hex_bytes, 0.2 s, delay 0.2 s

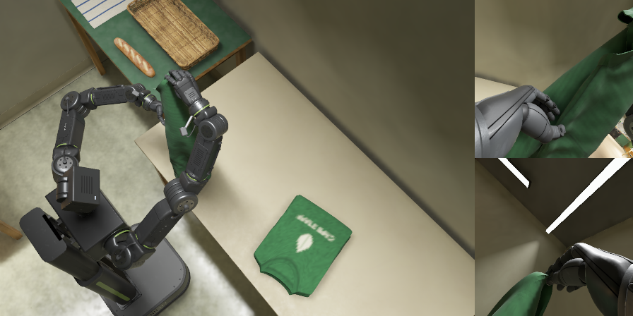R -250 1229 800, -59 27 76, -16 -96 21, 0, tips 11 37 105, 19 43 106, 3 43 107, -11 38 103, -23 40 92. L -313 1617 845, 31 8 -95, -95 0 -31, 16, tips 12 -24 104, 18 -54 105, 3 -52 105, -10 -53 102, -23 -55 92. Base. Camera 2030, -4 92 40, 100 4 0

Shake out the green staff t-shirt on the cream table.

800800800800800800FFF800800800800800800800800800800800800800800800800800800800800800F1B8017D38018008248018008268018008278017FF827800800800800
